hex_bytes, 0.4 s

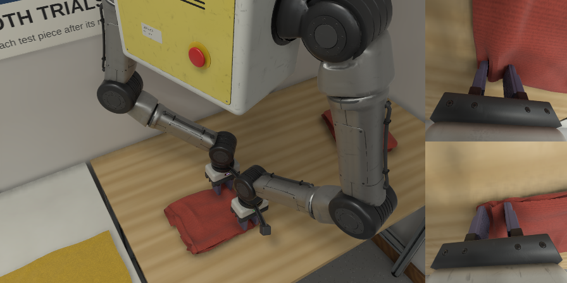R 107 976 671, 0 100 0, -86 0 -50, 29. L 33 976 799, 0 100 0, -87 0 -50, 30. Base. Camera 998, 0 70 72, 100 0 0

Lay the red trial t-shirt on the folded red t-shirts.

7FE82080280C7ED800C6B80281B7FF8058037FBC6B800800800
